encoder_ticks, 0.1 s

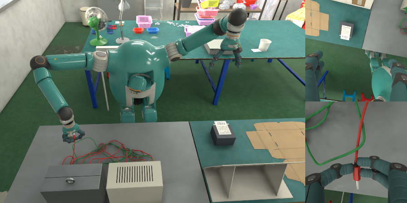R joints 96 97 -115 114 94 -57 114, 340 -433 63, -8 -1 -100, 13 -99 0, 5, tips 0 -12 128, 12 9 129, -12 13 130. L joints 155 84 -113 79 -57 115 -66, 397 382 522, 0 0 -100, 0 -100 0, 126, tips 0 75 145, 12 -74 147, -12 -74 147. Torso joints 471. Base. Camera 1204 -163 1052, -74 17 -65, 21 98 2
3143,3146,737,3345,3118,1395,3348,5,0,-12,128,12,9,129,-12,13,130,3814,3003,763,2942,1400,3359,1293,126,0,75,145,12,-74,147,-12,-74,147,471,0,0,2048

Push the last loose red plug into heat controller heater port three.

3182,3141,747,3360,3129,1353,3296,0,0,10,110,12,-12,116,-12,-8,117,3812,3002,763,2940,1400,3358,1291,126,0,75,145,12,-74,147,-12,-74,147,471,0,0,2048
